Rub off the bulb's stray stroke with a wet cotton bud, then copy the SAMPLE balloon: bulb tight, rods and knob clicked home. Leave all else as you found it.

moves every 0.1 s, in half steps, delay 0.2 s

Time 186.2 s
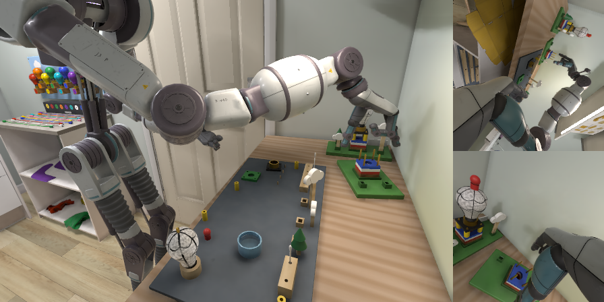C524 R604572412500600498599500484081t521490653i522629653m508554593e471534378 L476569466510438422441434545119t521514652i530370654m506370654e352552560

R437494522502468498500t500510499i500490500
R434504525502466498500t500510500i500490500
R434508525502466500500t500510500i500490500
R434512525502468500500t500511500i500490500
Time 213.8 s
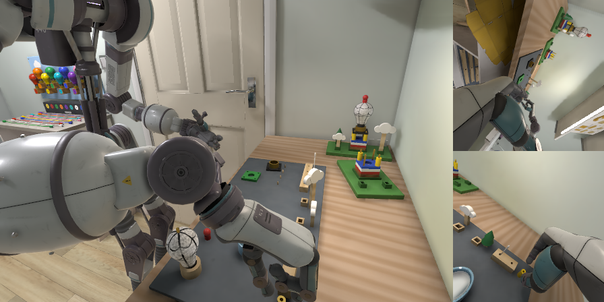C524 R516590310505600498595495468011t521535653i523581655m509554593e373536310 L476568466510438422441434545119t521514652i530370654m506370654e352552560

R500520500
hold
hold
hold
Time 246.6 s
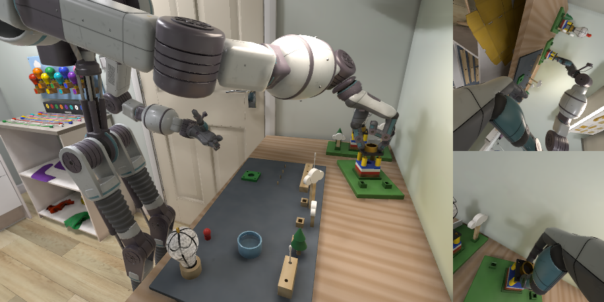C524 R605574410504600499588496453016t522533653i523582655m509556578e483503360 L476569466510438422441434545119t521514652i530370654m506370654e352552560

R500512500
R500510500
hold
hold
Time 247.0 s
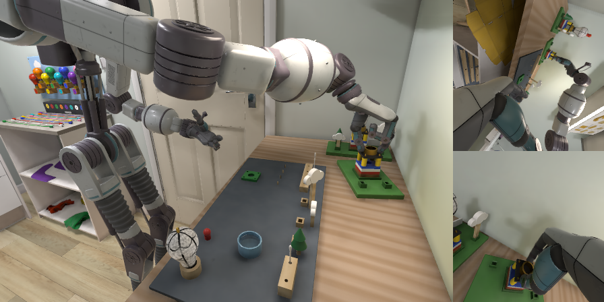C524 R605576410504600499588496453016t522533653i523582655m509556578e483504360 L476569466510438422441434545119t521514652i530370654m506370654e352552560

hold
hold
hold
hold
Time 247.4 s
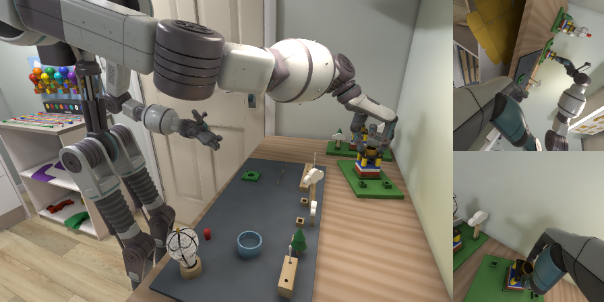C524 R605576410504600499588496453016t522533653i523582655m509556578e483504360 L476569466510438422441434545119t521514652i530370654m506370654e352552560

hold
hold
hold
hold
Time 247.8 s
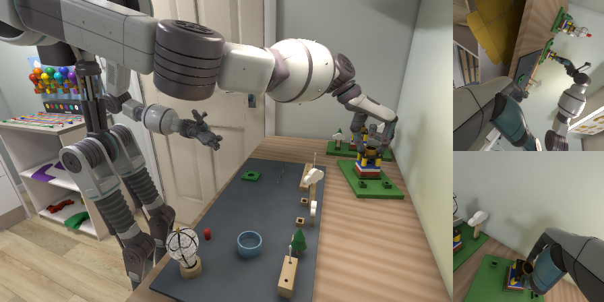C524 R605576410504600499588496453016t522533653i523582655m509556578e483504360 L476569466510438422441434545119t521514652i530370654m506370654e352552560

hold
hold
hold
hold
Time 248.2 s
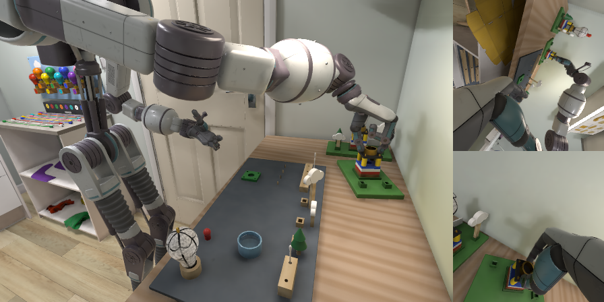C524 R605576410504600499588496453016t522533653i523582655m509556578e483504360 L476569466510438422441434545119t521514652i530370654m506370654e352552560

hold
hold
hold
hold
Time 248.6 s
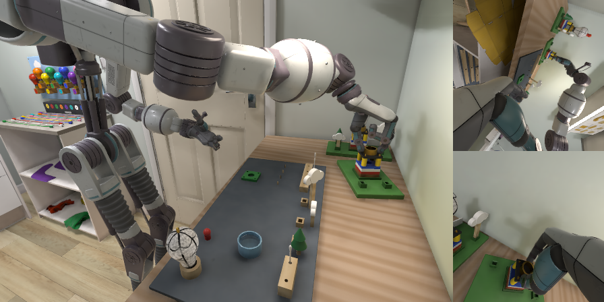C524 R605576410504600499588496453016t522533653i523582655m509556578e483504360 L476569466510438422441434545119t521514652i530370654m506370654e352552560

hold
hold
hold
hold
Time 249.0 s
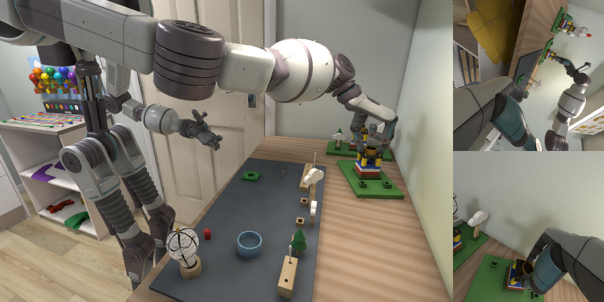C524 R605576410504600499588496453016t522533653i523582655m509556578e483504360 L476569466510438422441434545119t521514652i530370654m506370654e352552560

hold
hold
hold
Rt500508499
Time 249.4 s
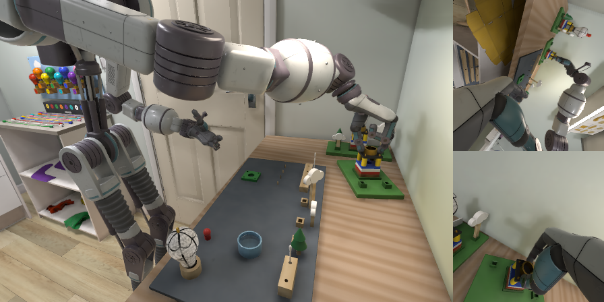C524 R605576410504600499588496453016t522533653i523582655m509556578e483504360 L476568466510438422441434545119t521514652i530370654m506370654e352552560

hold
hold
hold
hold
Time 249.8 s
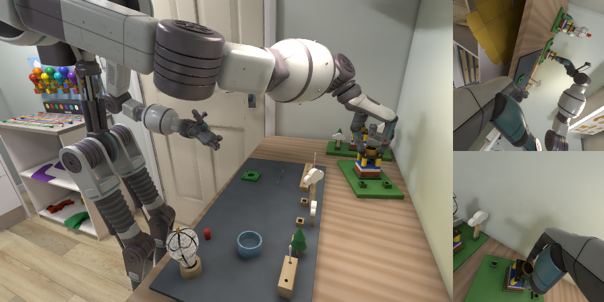C524 R605576410504600499588496453016t521532653i523582655m509556578e483504360 L476568466510438422441434545119t521514652i530370654m506370654e352552560

hold
R500502500t500506499i501493499
Rt500502500i500498500
Rt500499500i500501500
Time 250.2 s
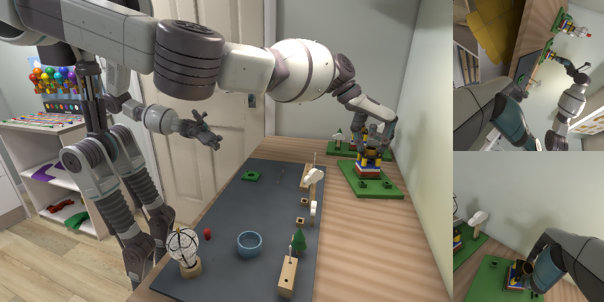C524 R605576410504600499588496453016t521532653i523582655m509556578e483504360 L476569466510438422441434545119t521514652i530370654m506370654e352552560

hold
Rt500499500i500501500
R500500500t500499500i500501500
Rt500496500i499503500
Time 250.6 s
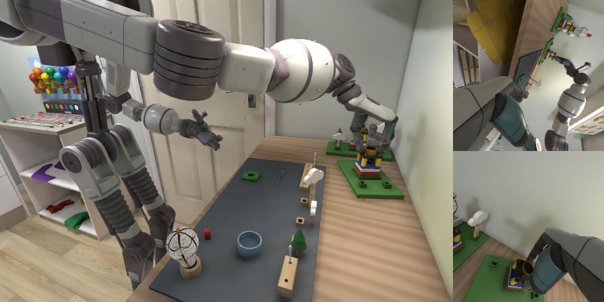C524 R605576410504600499588496453018t521531653i523584655m509556578e483504360 L476569466510438422441434545119t521514652i530370654m506370654e352552560

R500498500t500492500i499507500m500499505
R500492500i499507500m500499507
R500486500t500497500m500500507
R500484500m500500507
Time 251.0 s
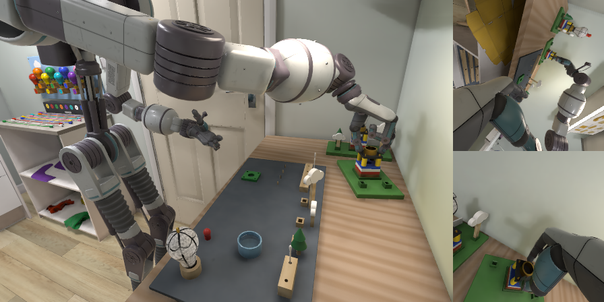C524 R605575410504600499588496453026t521526653i522589655m509555581e483504360 L476568466510438422441434545119t521514652i530370654m506370654e352552560

R500486500m500500507
R500492500m500499506
hold
hold
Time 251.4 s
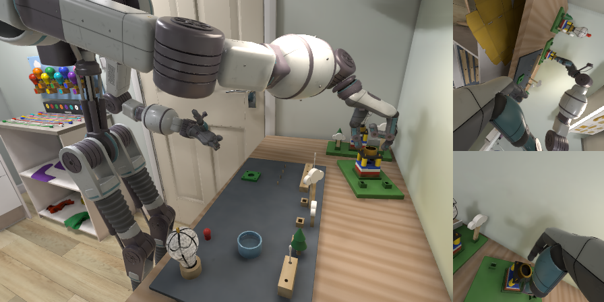C524 R605572410504600499588496453029t521524653i522592655m509555590e483503360 L476568466510438422441434546119t521514652i530370654m506370654e352552560

R486494486t500502500i500497500e493492475
R468486469500498500500t501505500i501494500e481490449
R447482446i501494500e464492420
R433484432t500501500i500498500e450496406
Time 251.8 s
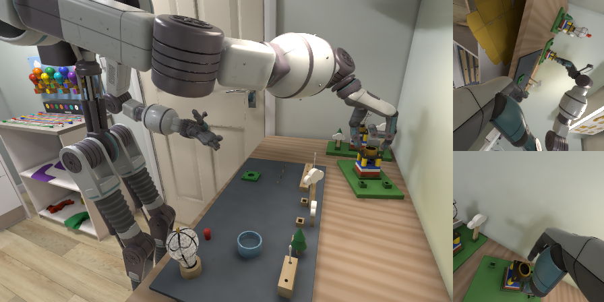C524 R603572408504600499588496453027t521525653i522590655m509554592e483503358 L476569466510438422441434546119t521514652i530370654m506370654e352552560

R424488423500498502500t500504499i500495499e441496401
R422486423500496502500t500501500i500499500e435494402
R422484423502496502500i500498500e430490406
R420488422t500503499i500496499m500500499e428488409
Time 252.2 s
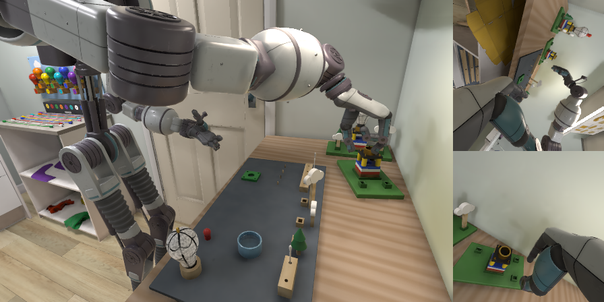C524 R589568394505600498589495455019t522530653i523585655m509554592e473502340 L476568466510438422441434545119t521514652i530370654m506370654e352552560

R420486420502498502500t500501500i500501500m500500501e427486415
R420488420500496502500i500502500e422484419
R420494420e419484424
R420500422500498502500e417486430
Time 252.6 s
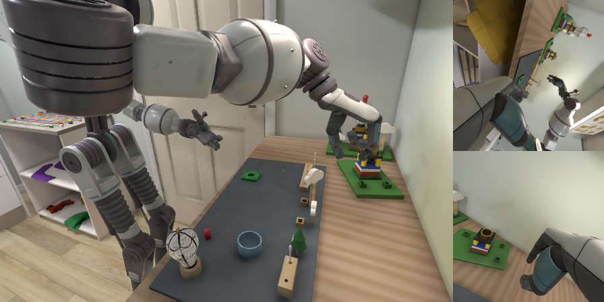C524 R573565379505600499590495457017t522531653i523584654m509554593e458499321 L476569466510438422441433545119t521514652i530370654m506370654e352552560

R422510423499498504500e414488436
R422516423502496502500e413488442
R422520423502496502500e411486445
R422524423e410486451
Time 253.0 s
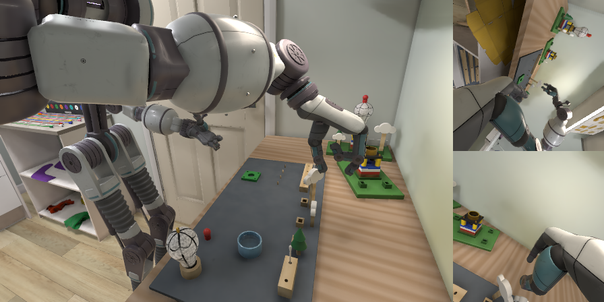C524 R556565363504600498591495459019t522530653i523585655m509554593e441496306 L476569466510438422441434545119t521514652i530370654m506370654e352552560

R424520423500498502500e409482455
R425520427e411480460
R436530439500498502500e425486470
R454536455500498500500
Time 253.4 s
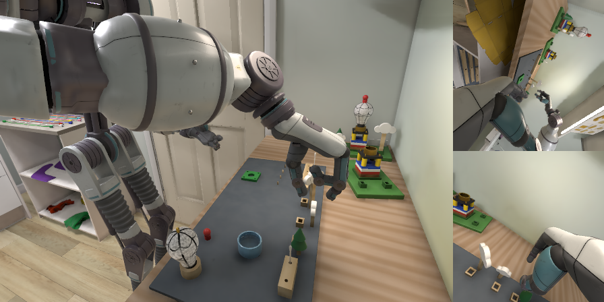C524 R540570346504600498592496461019t522530653i523585655m509554593e421493296 L476568466510438422441434545119t521514652i530370654m506370654e352552560

R475538474
R491536491
R500522500
R500510502
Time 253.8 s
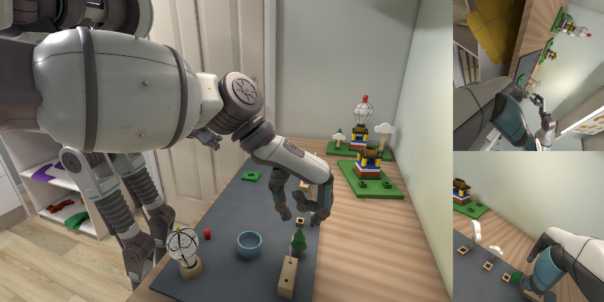C524 R532577338504600498592496462019t522530653i523585655m509554593e409492291 L476568466510438422441434545119t521514652i530370654m506370654e352552560

hold
hold
hold
hold
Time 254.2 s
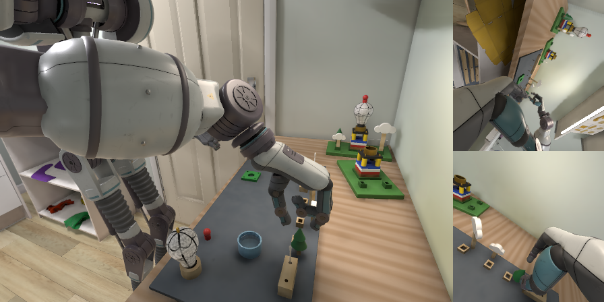C524 R531579339504600498592496462019t522530653i523585655m509554593e410493292 L476568466510438422441434546119t521514652i530370654m506370654e352552560

R500518498
R500534498500498502500
R500544500
R500538500
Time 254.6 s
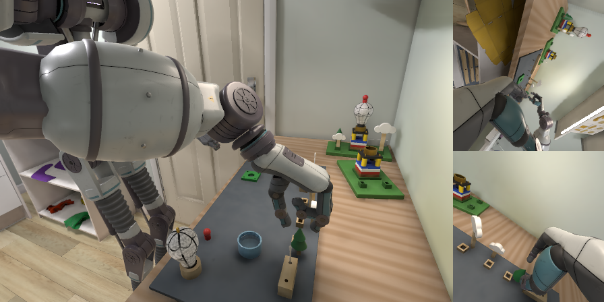C524 R531581338503600498592496462019t522530653i523585655m509554593e410494292 L476568466510438422441434546119t521514652i530370654m506370654e352552560

R500534500
R500526502
R500514502e504500501
hold
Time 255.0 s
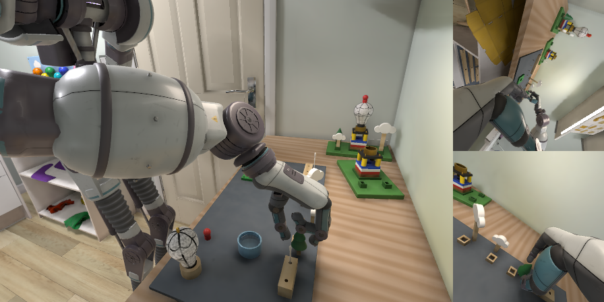C524 R532589338503600498593497462019t522530653i523585655m509554593e411497293 L476569466510438422441434545119t521514652i530370654m506370654e352552560

hold
hold
Rt500501500i500499500
Rt500505500i500496500
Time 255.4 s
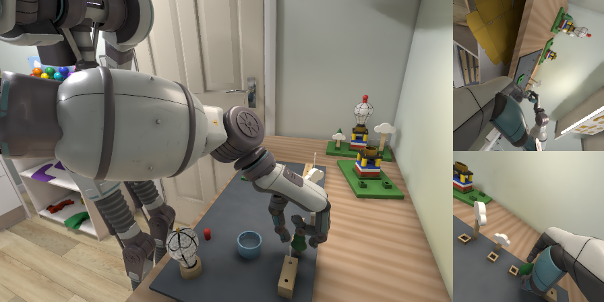C524 R531590338503600498593497462019t522530653i523585655m509554593e411497293 L476568466510438422441434545119t521514652i530370654m506370654e352552560

hold
Ri500495500
Rt500504500i501495500
Ri501495500
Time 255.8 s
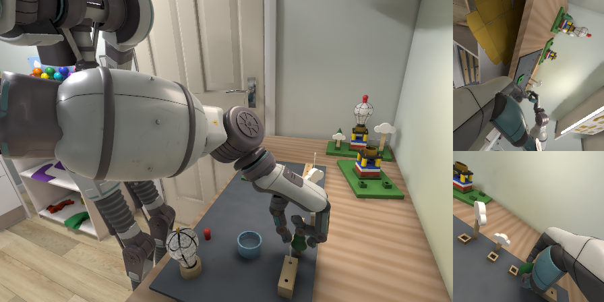C524 R531590338503600498593497462013t522535653i523582655m509554593e411497293 L476569466510438422441434545119t521514652i530370654m506370654e352552560

Rt500504500i501495500
Rt500504500i500498500
Rt500502499i500498499m500500499
Rt500505498i500494498m500500496
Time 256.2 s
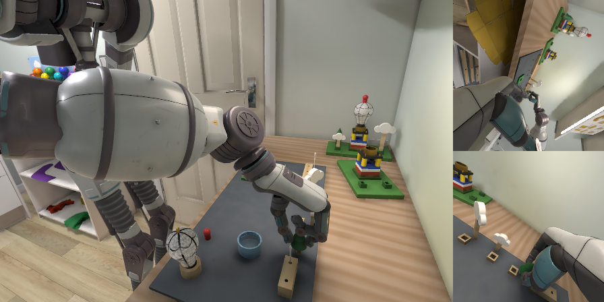C524 R531590338503600498593497462007t522538653i524577655m509554593e411497293 L476569466510438422441434545119t521514652i530370654m506370654e352552560

Rt500505498i501493498
Rt500506499m500500496
Rm500500496
Rm500500496
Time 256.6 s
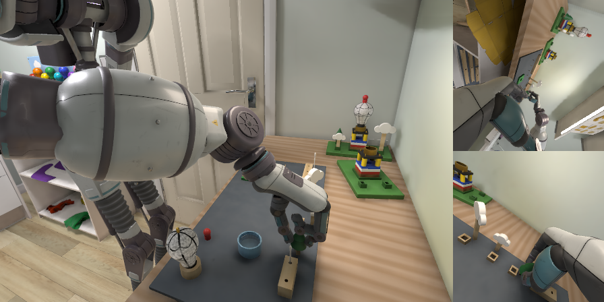C524 R531590338503600498593497462006t521538653i524576654m509554590e411497293 L476569466510438422441434545119t521514652i530370654m506370654e352552560

Rm500500496
R500496500m500500496
R502476500
R506450503m500500496
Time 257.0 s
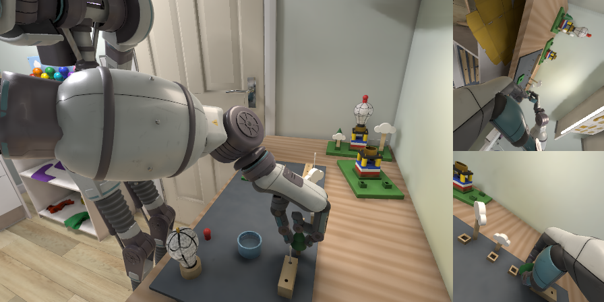C524 R531590338503600498593497462006t521538653i524576654m509555585e411497293 L476569466510438422441434545119t521514652i530370654m506370654e352552560

R522428519
R538422535500496500500
R555428552500494500500m500501498e557484514
R569438560500494500500e572488522
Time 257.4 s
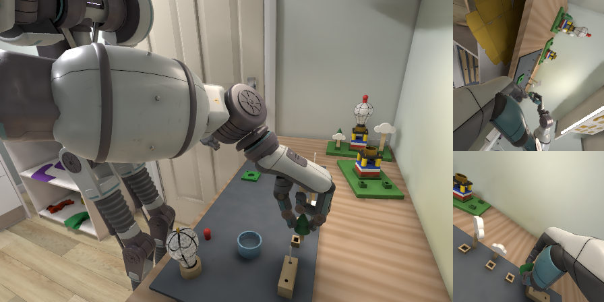C524 R534579341503600498593496462006t521538653i524576654m509555580e412495293 L476568466510438422441434545119t521514652i530370654m506370654e352553560

R577460569500494500500e584502534
R583484574500494500500e589514544
R585500576500494500500e592520553
R586502576500492500500e589518559
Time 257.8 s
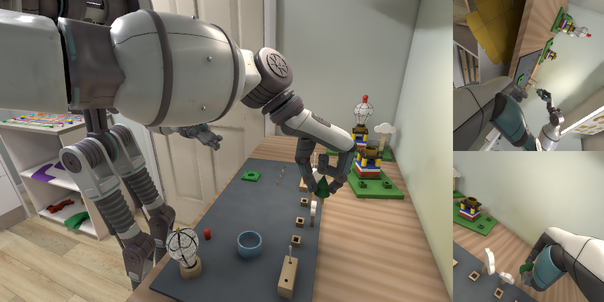C524 R548568354503600499594497467007t521538653i524576654m509556579e425493297 L476569466510438422441434546119t521514652i530370654m506370654e352553560

R584508578500492500500t502506499e586518562
R584510578500494498500e584516566
R584516578500494498500e581518570
R585516576500492498500e577516573
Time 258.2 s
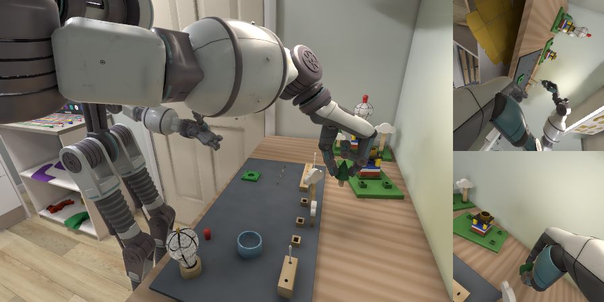C524 R566569370502600499596498471007t522539653i524576655m509556579e444497309 L476568466510438422441434546119t521514652i530370654m506370654e352553560

R585520576500492498500e574516579
R581522574498494498500e570516582
R568530564498494498500e556518574
R552538547e540520562
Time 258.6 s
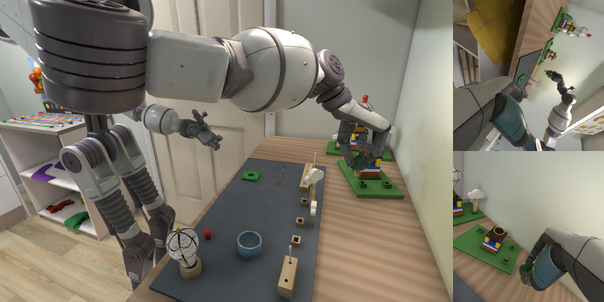C524 R584572385502600500597498476007t522539653i524576655m509556579e461500324 L476568466510438422441434546119t521514652i530370654m506370654e352553560

R531540524500498498500e521520539
R511536508e505518519
R500526498e495512503
hold
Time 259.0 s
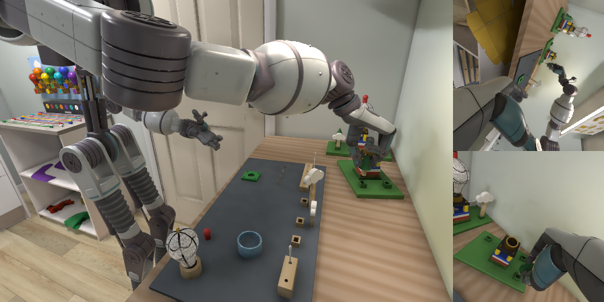C524 R594580394502600499598498479007t522539653i524576655m509556579e471503338 L476569466510438422441434546119t521514652i530370654m506370654e352552560

R500500500500500498500
hold
Rt500506498
hold
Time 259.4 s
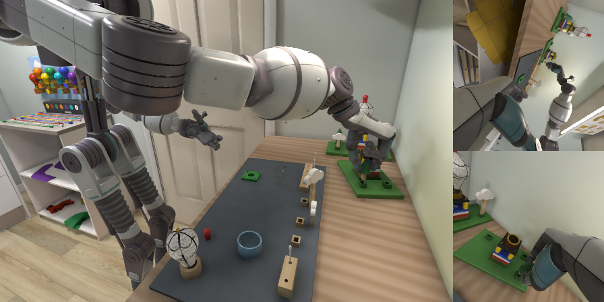C524 R594582394503600499598497479007t522539653i524576655m509556579e471505339 L476568466510438422441434545119t521514652i530370654m506370654e352552560

hold
R498502500
R498506500499502496500
R498508500497504495500
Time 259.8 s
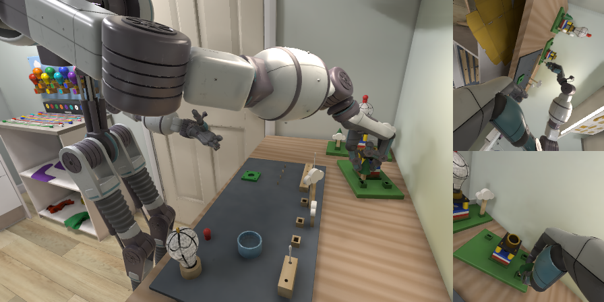C524 R594582394503600499598497479007t522539653i524576655m509556579e471505338 L476569466510438422441434545119t521514652i530370654m506370654e352552560

R498510500497504495500
R500510500
R498514498
R500512500
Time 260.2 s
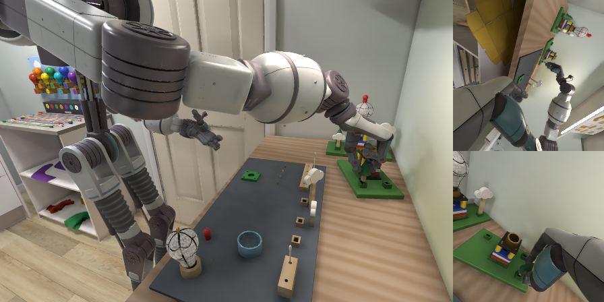C524 R594583394506600498597493477007t522539653i524576655m509556579e470506339 L476568466510438422441434545119t521514652i530370654m506370654e352552560

R500510500
R500510500
R500514500
R500500500
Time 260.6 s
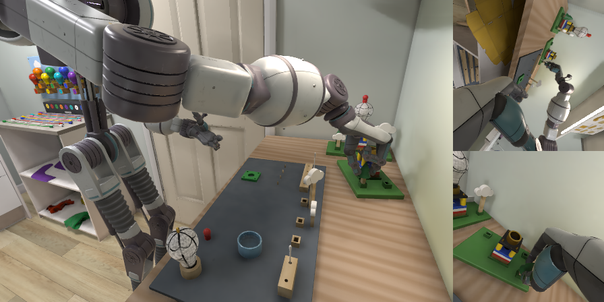C524 R594585394506600497597493477006t522539653i524576655m509556579e470507339 L476568466510438422441434545119t521514652i530370654m506370654e352552560

hold
hold
hold
hold
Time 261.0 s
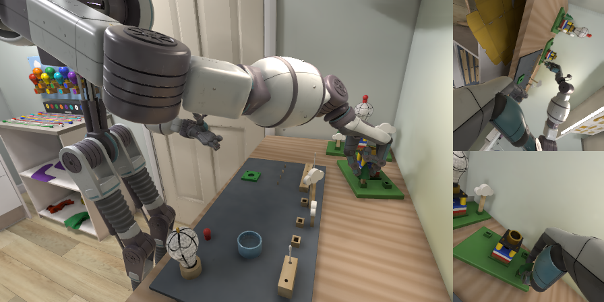C524 R594586394506600497597493477006t522539653i524577655m509556579e470508339 L476569466510438422441433545119t521514652i530370654m506370654e352552560

hold
R500502500
R500506500
R500510500
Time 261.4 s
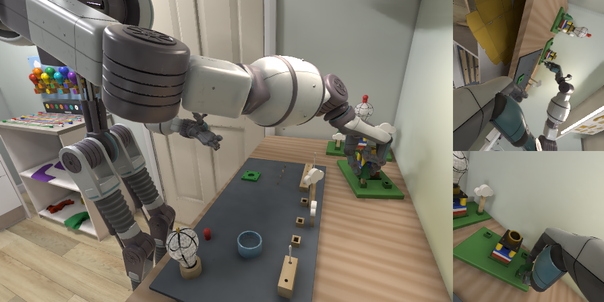C524 R594585394506600497597493477006t522539653i524577655m509556579e470507339 L476568466510438422441434546119t521514652i530370654m506370654e352552560

R500510500
R500510500
R500510500
R500510500
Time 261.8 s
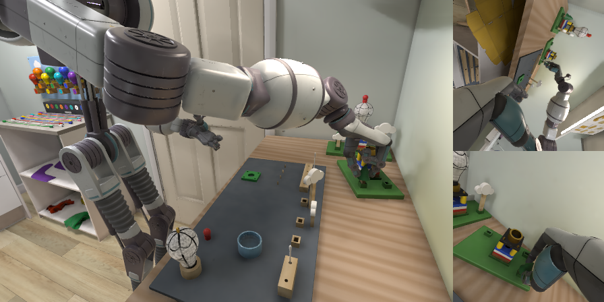C524 R594587394506600497597493477006t522539653i524577655m509556579e470508340 L476569466510438422441434545119t521514652i530370654m506370654e352552560

hold
hold
R500502500t500503499i500496499
R500500500t500501500i500499500
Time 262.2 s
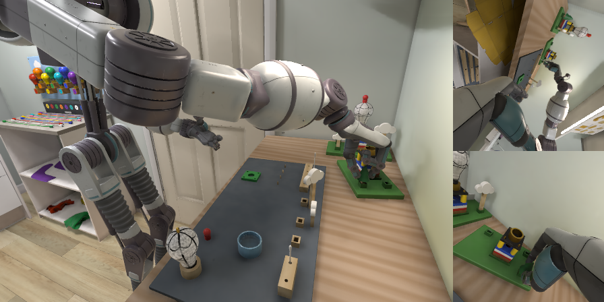C524 R594588394506600497597493477006t522539653i524577655m509556579e470509340 L476568466510438422441434545119t521514652i530370654m506370654e352552560

Rt500499500i500501500
hold
Rt500499500i500501500
Rt500499500i500501500
